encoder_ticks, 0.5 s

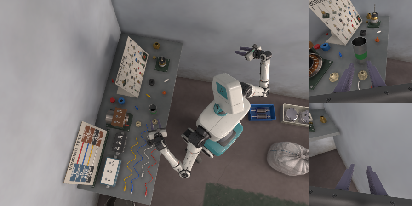R joints -28 36 83 128 -102 97 -14, 288 -556 166, 73 -6 -68, -8 -100 0, 41. L joints -24 35 47 139 -98 81 -24, 372 322 115, 66 -44 -61, -55 -83 0, 42. Torso joints 299. Base. Camera 51 539 1912, 23 -17 -96, -71 -70 -4
1725,2453,2987,3503,887,3155,1892,41,1770,2446,2579,3629,929,2975,1780,42,299,0,0,2048

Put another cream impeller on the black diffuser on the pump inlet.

1725,2453,2987,3503,887,3155,1892,41,1748,2398,2506,3605,854,2920,1726,42,299,0,0,2048
